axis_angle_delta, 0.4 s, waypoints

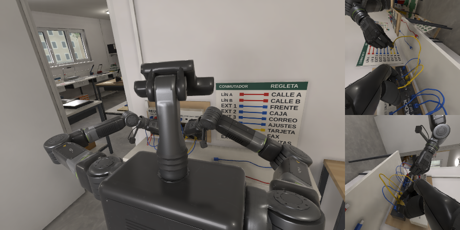R 486 100 1024, 64 0 -77, -1 100 0, 3, tips 15 34 125, 15 60 127, 7 43 73, -10 41 65, -21 39 58. L 510 297 1009, 70 9 -71, -15 99 -2, 9, tips 15 -30 124, 15 -64 126, 6 -44 74, -10 -41 65, -21 -39 59. Base. Camera -254 -143 1456, 84 40 -36, 40 -91 -10

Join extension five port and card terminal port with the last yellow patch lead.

right position: 5.1 2.5 4.9; rotation: 0.00 1.00 0.09 0.6; gripper: 0.0; thumb: 0.0 0.4 -0.1; index: 0.1 -0.4 -0.1; middle: 0.0 0.0 0.0; ring: 0.0 0.0 0.0; little: 0.0 0.0 -0.1
left position: -5.1 3.9 1.7; rotation: 0.02 0.41 0.91 12.1; gripper: 0.9; thumb: 0.0 0.0 0.0; index: 0.0 0.1 -0.1; middle: 0.0 0.0 0.0; ring: 0.0 0.0 0.0; little: 0.0 0.0 0.0
